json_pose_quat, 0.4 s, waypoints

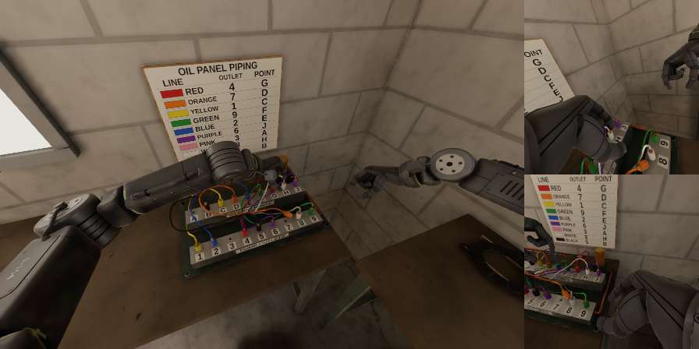R 497 -265 178, -20 57 -80, 97 21 -9, 16, tips 13 19 104, 13 59 105, 5 36 63, -8 33 56, -18 33 50. L 512 -55 201, 1 -44 -90, -91 36 -19, 17, tips 13 -19 104, 13 -60 105, 5 -37 63, -9 -33 56, -18 -33 50. Base. Head 0 42. Camera 137 -3 569, 74 0 -67, 0 -100 0
{"right": {"position": [0.497, -0.265, 0.178], "rotation": [0.272, -0.604, -0.730, -0.166], "gripper": 0.016, "thumb": [0.013, 0.019, 0.104], "index": [0.013, 0.059, 0.105], "middle": [0.005, 0.036, 0.063], "ring": [-0.008, 0.033, 0.056], "little": [-0.018, 0.033, 0.050]}, "left": {"position": [0.512, -0.055, 0.201], "rotation": [0.120, 0.532, -0.816, 0.192], "gripper": 0.017, "thumb": [0.013, -0.019, 0.104], "index": [0.013, -0.060, 0.105], "middle": [0.005, -0.037, 0.063], "ring": [-0.009, -0.033, 0.056], "little": [-0.018, -0.033, 0.050]}, "base": [0.000, 0.000, 0.000], "head": [0.001, 0.733]}

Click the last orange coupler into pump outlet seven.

{"right": {"middle": [0.005, 0.036, 0.062], "ring": [-0.008, 0.034, 0.056], "little": [-0.018, 0.033, 0.051]}, "left": {"position": [0.510, -0.064, 0.106], "rotation": [0.070, 0.625, -0.766, 0.133], "index": [0.013, -0.059, 0.105]}}
